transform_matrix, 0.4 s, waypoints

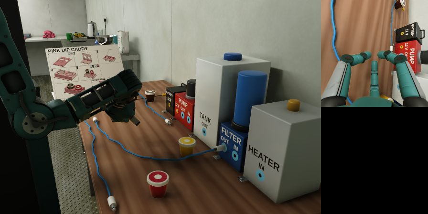R -77 407 85, -49 58 -65, 48 80 35, 19, tips 0 -18 153, 16 9 153, -15 9 152. Base. Camera 715 16 450, -78 52 -35, 55 83 0
matrix: -0.728 0.479 -0.491 -0.077 0.140 0.805 0.577 0.407 0.671 0.351 -0.653 0.085; gripper: 0.019; thumb: 0.000 -0.018 0.153; index: 0.016 0.009 0.153; middle: -0.015 0.009 0.152
base: 0.000 0.000 0.000

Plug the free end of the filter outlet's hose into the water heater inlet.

matrix: -0.728 0.479 -0.490 -0.077 0.141 0.804 0.577 0.407 0.670 0.351 -0.654 0.085; gripper: 0.020
base: 0.000 0.000 0.059
